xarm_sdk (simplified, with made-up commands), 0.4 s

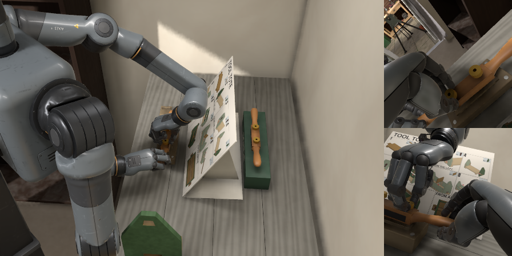R 388 -55 65, 69 -7 -72, 51 -66 55, 21, tips 17 28 124, 25 63 125, 6 66 125, -13 41 65. L 460 -5 79, 0 1 -100, 51 -86 -1, 18, tips 17 -29 124, 25 -63 125, 6 -63 124, -14 -43 56. Base. Camera -188 -747 1063, 53 50 -69, 69 -72 0
right.set_servo_cartesian([388.2, -54.5, 65.1, 142.5, -24.5, 55.7])
right.set_gripper_position(182)
right.move_thumb(16.9, 27.7, 123.9)
right.move_index(25.0, 63.5, 124.9)
right.move_middle(5.6, 66.1, 124.9)
right.move_ring(-13.2, 40.6, 64.9)
left.set_servo_cartesian([460.0, -5.5, 78.6, -179.7, -0.3, 30.7])
left.set_gripper_position(155)
left.move_thumb(17.1, -28.8, 123.8)
left.move_index(24.9, -62.6, 124.5)
left.move_middle(5.6, -63.0, 124.5)
left.move_ring(-13.6, -42.7, 56.1)
base.move(0.0, 0.0, 0.0)

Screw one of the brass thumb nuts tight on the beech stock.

right.set_servo_cartesian([388.1, -54.5, 65.2, 142.5, -24.5, 55.7])
right.set_gripper_position(164)
right.move_thumb(17.2, 29.6, 123.4)
right.move_index(24.9, 63.3, 124.9)
right.move_middle(5.6, 64.5, 124.4)
right.move_ring(-13.2, 40.6, 64.3)
left.set_servo_cartesian([459.6, -5.1, 81.7, -179.7, -0.4, 56.5])
left.set_gripper_position(276)
left.move_thumb(17.0, -22.3, 123.9)
left.move_index(26.0, -70.3, 124.5)
left.move_middle(5.6, -69.9, 124.5)
left.move_ring(-13.5, -39.5, 62.5)
